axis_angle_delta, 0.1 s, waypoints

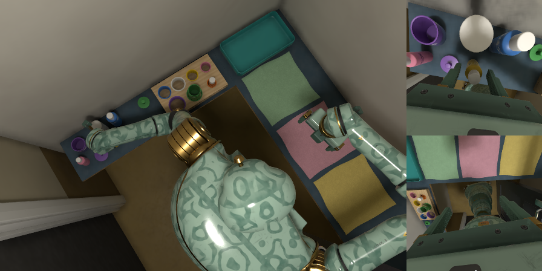R 348 5 412, 0 0 -100, 0 -100 0, 110. L -163 523 91, 4 20 -98, 98 -18 0, 59. Base. Camera -31 123 1472, 11 11 -99, 73 -68 1

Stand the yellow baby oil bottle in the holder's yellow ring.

right position: 0.0 0.0 -0.1
left position: 0.0 0.0 -2.0; rotation: -0.21 0.96 0.16 0.5
